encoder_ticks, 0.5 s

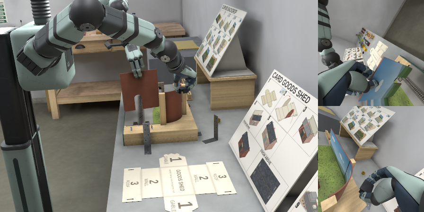R joints 131 39 36 103 17 -13 -39, 545 -145 190, -13 29 -95, 91 42 0, 26, tips 13 17 104, 20 56 105, 5 56 105, -9 37 47. L joints 122 20 79 121 42 1 -69, 388 -72 233, 24 0 -97, -12 99 -3, 0, tips 13 -33 104, 20 -45 105, 6 -44 105, -8 -32 49. Torso joints 783. Base. Camera 405 -1374 590, 4 94 -35, 100 -6 -5
3541,2492,2454,3214,2240,1896,1605,26,13,17,104,20,56,105,5,56,105,-9,37,47,3434,2280,2946,3429,2530,2059,1264,0,13,-33,104,20,-45,105,6,-44,105,-8,-32,49,783,0,0,2048

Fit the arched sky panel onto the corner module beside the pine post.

3543,2493,2454,3216,2241,1896,1605,11,14,26,102,19,51,104,5,52,104,-9,37,47,3367,2198,2927,3355,2482,2069,1167,0,14,-43,101,19,-41,103,5,-39,103,-8,-32,49,782,0,0,2048
